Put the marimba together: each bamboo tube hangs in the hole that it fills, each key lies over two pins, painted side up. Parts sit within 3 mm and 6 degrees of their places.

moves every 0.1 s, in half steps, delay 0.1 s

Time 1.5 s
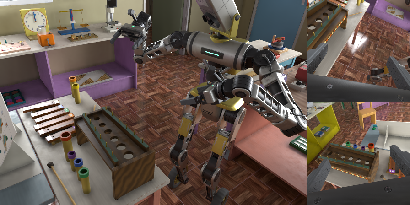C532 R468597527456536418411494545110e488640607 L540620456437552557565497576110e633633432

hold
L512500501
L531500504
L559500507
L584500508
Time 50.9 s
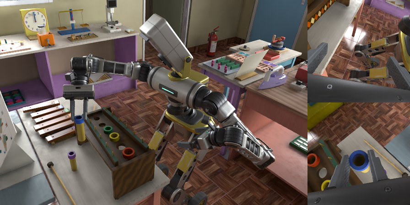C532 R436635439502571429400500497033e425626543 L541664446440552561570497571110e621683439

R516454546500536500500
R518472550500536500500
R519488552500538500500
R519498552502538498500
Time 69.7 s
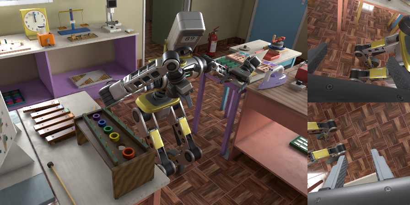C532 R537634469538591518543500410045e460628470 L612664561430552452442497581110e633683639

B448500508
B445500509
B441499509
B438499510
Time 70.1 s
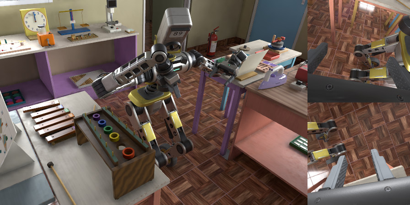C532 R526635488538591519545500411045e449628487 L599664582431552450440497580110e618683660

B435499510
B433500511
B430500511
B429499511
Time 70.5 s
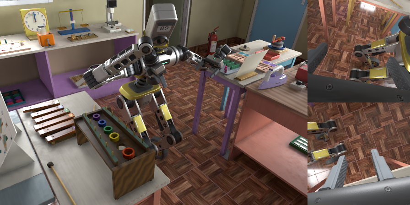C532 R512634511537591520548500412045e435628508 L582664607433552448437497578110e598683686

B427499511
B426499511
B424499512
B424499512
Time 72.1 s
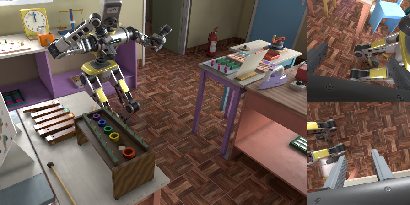C532 R442634606534591525559500420045e366628592 L498664710440552439427497568110e504683791

B442500509
B445499508
B449499508
B453499508
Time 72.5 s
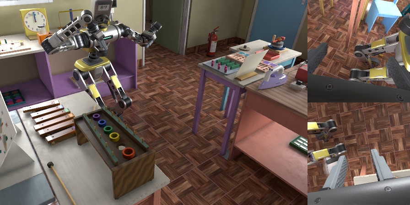C532 R427634623533591526561500421045e351628607 L480664729442552437425497567110e484683809

B457500507
B461500506
B466500505
B470500505
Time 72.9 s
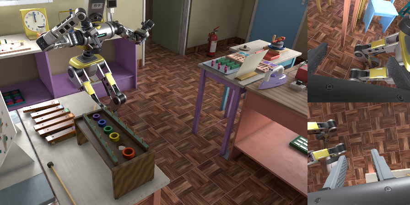C532 R417634635533591526563500422045e341628618 L468664742443552436424497565110e470683822

B474500504
B479500503
B484500502
B489500502
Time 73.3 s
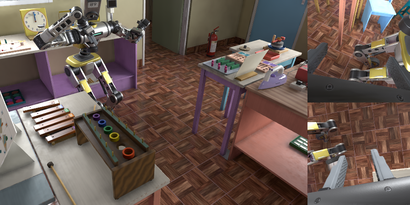C532 R411634641533591527564500423045e335628623 L461664748444552436424497564110e462683829

B494500501
B498500499
B500500491
B500500478
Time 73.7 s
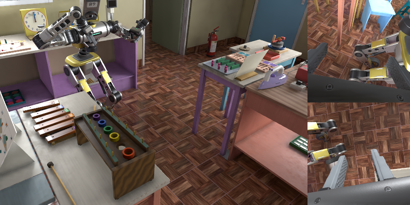C532 R409634642533591526563500422045e333628625 L460664749443552436424497565110e462683830

R498500498 B500500465
B500500453
L500500498 B500500443
R498500500 B499500435
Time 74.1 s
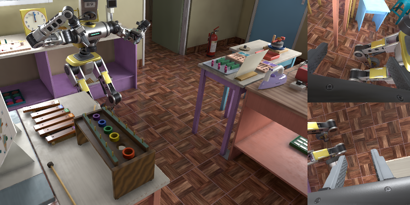C532 R395634638536591522552500415045e318628631 L459664738435552444433497574110e472683818

B499500429
B500500424
B500500422
B500500423
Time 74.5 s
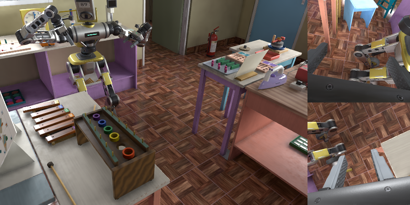C532 R370634637540591514532500405045e293628647 L455664719425552460451497587110e485683795

B500500426
B500500431
B500500439
B500500448
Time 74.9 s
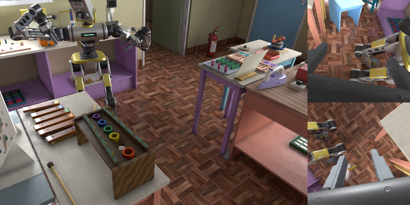C532 R348634640542591505512500401045e275628666 L448664704418552476470497595110e493683771

B500500459
R502500500 B500500471
B500500484
R504500500 L502500502
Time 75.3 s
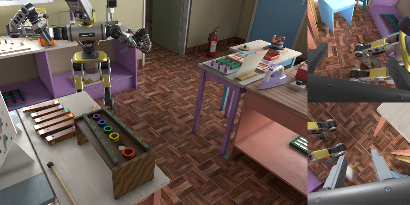C532 R338634643542591501503500400045e268628676 L444664697416552484479497598110e495683760

hold
hold
hold
hold
R500504500 L500504500
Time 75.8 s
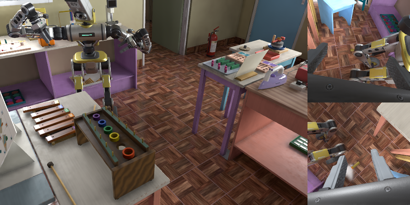C532 R339634643542591501503500400045e268628675 L444664697416552484479497598110e495683760

R500512500e500512500 L500512500e500512500
R500522500e500524500 L500522500e502522500
R500532500e502532500 L500532500e502532500
R500538500e500540500 L500538500e500540500
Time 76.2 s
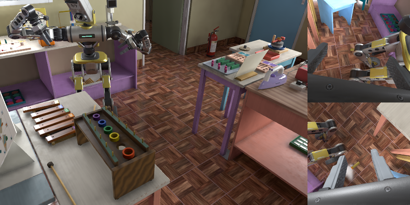C532 R339639643542591501503500400045e268632676 L444669697416552484479497598110e495687760

R500546500e498544500 L500546500e498546500
R500554500e496548502 L500554500e494550503
R500550500e498546502 L500550500e496548502
R500546500e500544500 L500546500e498544500
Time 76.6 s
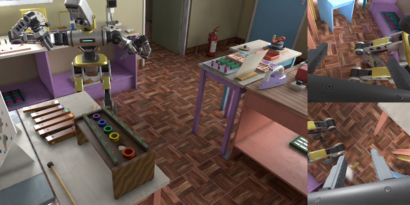C532 R339650643542591501503500400045e268642676 L444679697416552484479497598110e494698761

R500542500e500542500 L500542500e500542500
R500540500e500542500 L500540500e502540500
R500540500e500542500 L500540500e502542500
R500542500e500544500 L500542500e500544500
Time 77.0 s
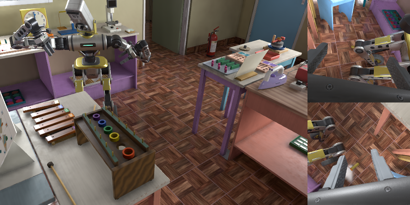C532 R339659643542591501503500400045e268651676 L444688697416552484479497598110e494707761

R500546500e500544500 L500546500e498544500
R500544500e500542500 L500542500e500542500
R500540500e500540500 L500540500e502540500
R500540500e500542500 L500540500e502542500
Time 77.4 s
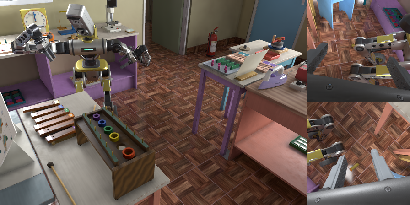C532 R339668643542591501503500400045e268660676 L444697697416552484479497598110e494716761

R500544500e500544500 L500544500e500544500
R500544500e500544500 L500544500e500544500
R500544500e500544500 L500544500e500544500
R500542500e500544500 L500544500e500544500
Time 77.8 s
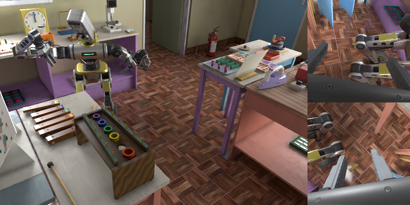C532 R339677643542591501503500400045e268670676 L444707697416552484479497598110e494725761

R500542500e500544498 L500542500e500542500
R500540500e500542500 L500540500e500540500
R500540500e500540500 L500540500e500540500
R500540500e500540500 L500540500e500540500
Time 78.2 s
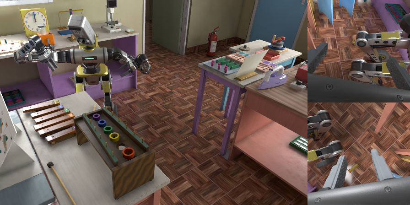C532 R339686643542591501503500400045e268679676 L444716697416552484479497598110e494734761

R500538500e500540500 L500538500e502538500
R500540500e500540500 L500540500e500540500
R500540500e500540500 L500540500e500540500
R500534500e502538500 L500534500e504536498
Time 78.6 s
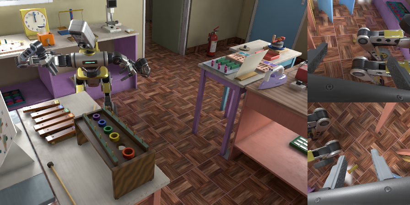C532 R339695643542591501503500400045e268687676 L444724697416552484479497598110e494743761

R500524500e504532498 L500524500e507528495
R500514500e504518498 L500514500e506518497
L500506500
hold
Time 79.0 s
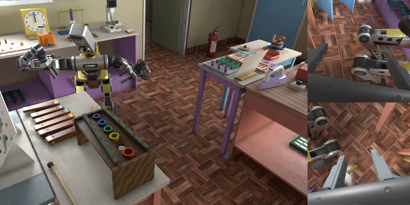C532 R339698643542591501503500400045e268692675 L444728697416552484479497598110e495747760

hold
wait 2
R490520501498496502525
R478542505499490504500
R463568507499486506500
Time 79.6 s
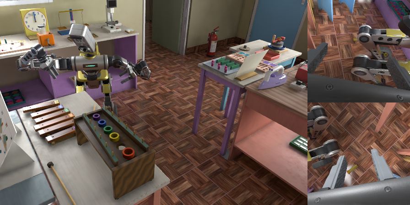C532 R337701643541591501505499400070e266694677 L444728697416552484479497598110e495747760

R453586508497482508500
R445596509495478511500
R443600511496476513500
R443600511496476513500
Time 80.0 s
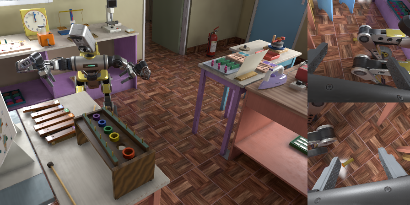C532 R327719645535594504519498402070e259702686 L444728697416552484479497598110e495747760

R443600509495476511500
R443600509495478511500
R443602511495478511500
R447602513496476513500
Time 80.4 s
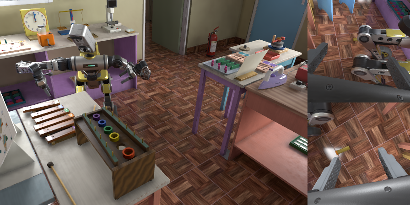C532 R315741647526596506536497407070e254707697 L444728697416552484479497598110e495747760

R449602514498476512500
R452602518497478510500
R452604520495478511500
R456604522493476511500
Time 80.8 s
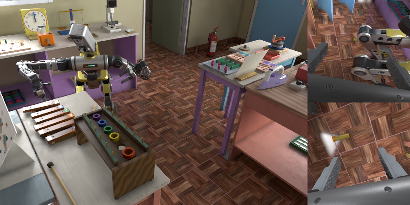C532 R304763651517598508552498414070e251709705 L444728697416552484479497598110e495747760

R459604525495476511500
R463602529495476511500
R465602530495472509500
R471600530493468505500
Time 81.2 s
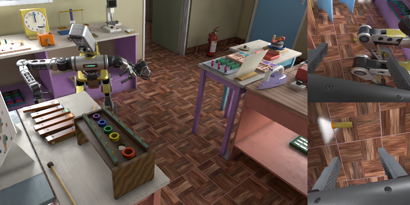C532 R296785657508599507567500425070e250709709 L444728697416552484479497598110e495747760

R476598531492466501500
R480596533492464501500
R482594534492464501500
R485594538494464501500
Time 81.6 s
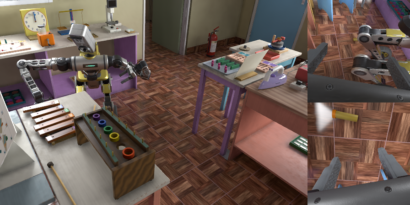C532 R291806663505600503584497445070e251710707 L444728697416552484479497598110e495747760

R487594540494462501500
R491592541492462501500
R493592541492464499500e509530463
R495592543492464501500
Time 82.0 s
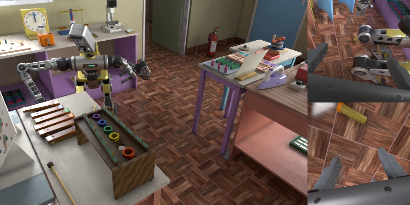C532 R288826672505600499595495471070e253716701 L444728697416552484479497598110e495747760

R495588541492464501500
R496590551494464501500
R498588547494464501500e520564485
R501572538494470501500e515560504
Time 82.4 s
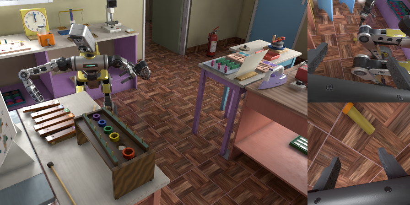C532 R287846682505600495600495497070e257727694 L444728697416552484479497598110e495747760

R500556530494478503500e510550515
R499546522494480503500e508544519
R501546522496480500500e505546538
R501548524496480500500e505550554
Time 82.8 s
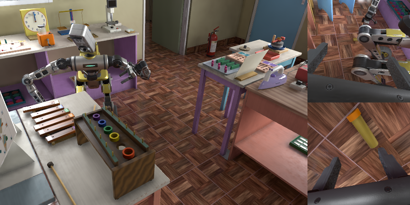C532 R287858688505600492599496515070e259738699 L444728697416552484479497598110e495747760

R497552529496480500500e508552562
R497554529496480500500e512552563
R498564532494474503500e523560570
R497576539492470503500e537570574
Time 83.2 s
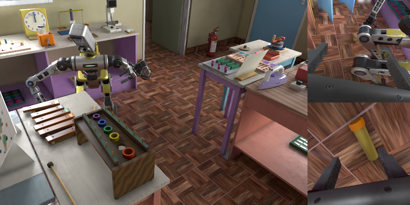C532 R287870694506599491595497530070e262749712 L444728697416552484479497598110e495747760

R496570537494472503500e540562562
R497552529496478502500e535546540
R500530514496486500500
hold
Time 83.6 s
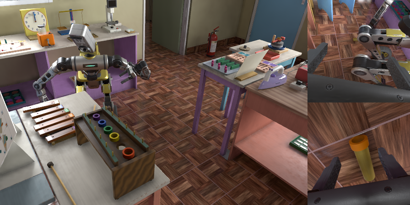C532 R287883701507599488588500547070e269759722 L444728697416552484479497598110e495747760

R500502500
hold
R500500500500500500490
R502510498
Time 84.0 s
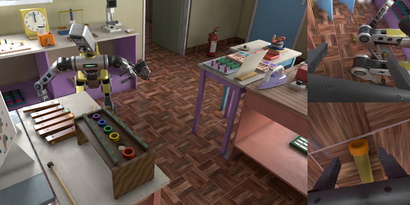C532 R287884701507599487587500549070e269760722 L444728697416552484479497598110e495747760

R501522496
R504536498
R502542498
R504538500
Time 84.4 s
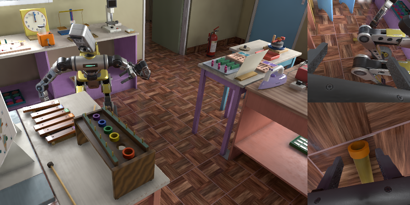C532 R287889701507599487587500549060e275765720 L444728697416552484479497598110e495747760

R500528498500502502500
R500524500
R500520500
R500514500
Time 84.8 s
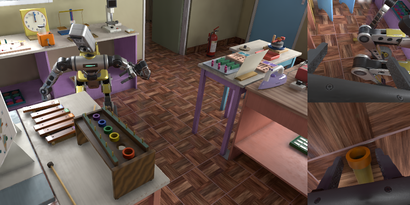C532 R287895700507599487588500548060e281770717 L444728697416552484479497598110e495747760

hold
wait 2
R498500500500500500460
R500500500500500500460
R500500500500500500460
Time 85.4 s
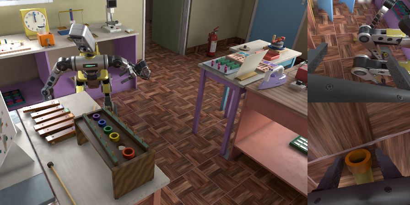C532 R287897700507599487588500548060e282771717 L444728697416552484479497598110e495747760

hold
hold
hold
R500500500500500500490
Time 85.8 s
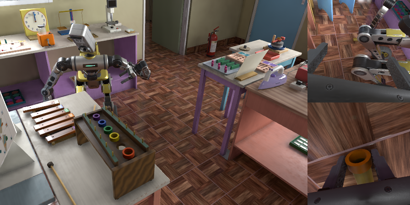C532 R287897700507599487588500548041e282771717 L444728697416552484479497598110e495747760

R500500500500500500490
R500500500500500500490
hold
R500496500
R500482500
R500468500
R498456500
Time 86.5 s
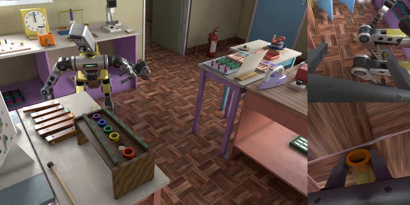C532 R287894700506599488588500548041e278768719 L444728697416552484479497598110e495747760

R500442498e447456527
R499420492e437438526
R500402486e433424514
R501394476502504498500e437418496
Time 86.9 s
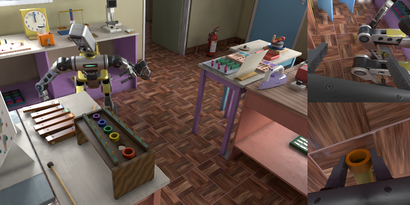C532 R287880699506599488588501548041e265755723 L444728697416552484479497598110e495747760

R502396469504510498500e445418481
R502406468506522497500
R502416468508532499500
R502424466512538499500
